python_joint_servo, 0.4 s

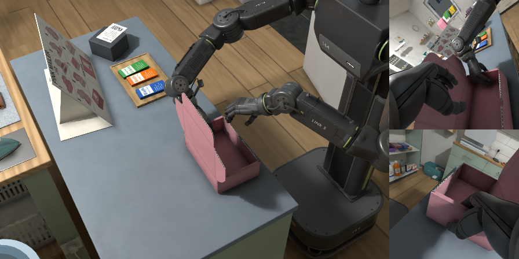R joints 71 26 -88 50 125 -75 -69, 549 -118 884, -32 5 -95, 4 100 4, 4, tips 13 33 102, 15 49 105, 3 50 104, -10 50 102, -23 51 91. L joints 73 41 -69 110 69 -54 12, 530 31 1066, 17 -17 -97, -55 80 -24, 36, tips 13 -15 104, 18 -64 105, 4 -64 105, -10 -64 102, -23 -65 92. Torso joints 757. Base. Camera 1077 806 2089, -30 -59 -75, -87 50 -5
right.servo_j([1.246, 0.447, -1.529, 0.869, 2.182, -1.312, -1.200])
right.gripper.move(0.004)
right.move_thumb(0.013, 0.033, 0.102)
right.move_index(0.015, 0.049, 0.105)
right.move_middle(0.003, 0.050, 0.104)
right.move_ring(-0.010, 0.050, 0.102)
right.move_little(-0.023, 0.051, 0.091)
left.servo_j([1.271, 0.723, -1.201, 1.929, 1.198, -0.937, 0.216])
left.gripper.move(0.036)
left.move_thumb(0.013, -0.015, 0.104)
left.move_index(0.018, -0.064, 0.105)
left.move_middle(0.004, -0.064, 0.105)
left.move_ring(-0.010, -0.064, 0.102)
left.move_little(-0.023, -0.065, 0.092)
torso.move(0.757)
base.move(0.000, 0.000, 0.000)

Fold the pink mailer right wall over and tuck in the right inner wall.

right.servo_j([1.245, 0.442, -1.530, 0.859, 2.182, -1.314, -1.201])
right.gripper.move(0.000)
right.move_thumb(0.016, 0.054, 0.092)
right.move_index(0.016, 0.034, 0.098)
right.move_middle(0.004, 0.044, 0.102)
right.move_ring(-0.010, 0.047, 0.101)
right.move_little(-0.022, 0.050, 0.091)
left.servo_j([1.269, 0.689, -1.129, 2.014, 0.817, -1.020, 0.686])
left.move_thumb(0.013, -0.015, 0.105)
left.move_index(0.018, -0.063, 0.105)
left.move_middle(0.004, -0.063, 0.105)
